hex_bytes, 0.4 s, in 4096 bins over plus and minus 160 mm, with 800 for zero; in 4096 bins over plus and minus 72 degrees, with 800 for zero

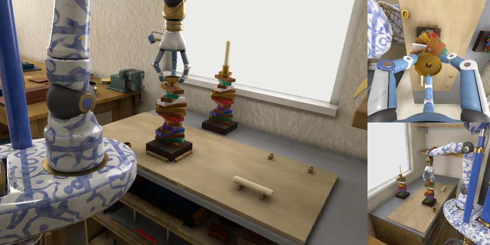R -27 206 962, 1 100 1, 90 -1 44, 52, tips 0 -34 146, 29 17 147, -30 17 146. Base. Camera 499, 2 36 93, 100 -5 0

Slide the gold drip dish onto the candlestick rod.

8027FB84E800800800BC6800800800800800800800800800800800800
